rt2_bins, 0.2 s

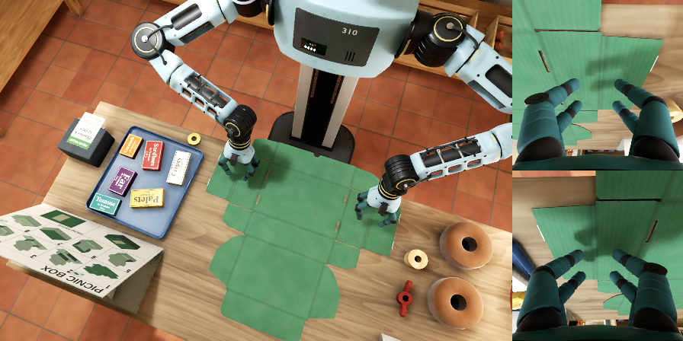R 408 -159 905, 26 1 -97, 1 100 1, 37, tips 18 -26 131, 19 28 131, -19 26 131, -19 -26 131. L 410 258 905, 26 0 -97, 0 100 0, 46, tips 19 31 131, 19 -32 131, -19 -31 131, -19 31 131. Base. Camera 745 57 1960, -31 -15 -94, -34 94 -3

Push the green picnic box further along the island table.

0 166 116 128 128 116 128 190 128 131 128 128 126 128 128 126 128 128 129 128 165 140 128 128 115 128 170 128 125 128 128 130 128 128 130 128 128 126 128 128 128 128
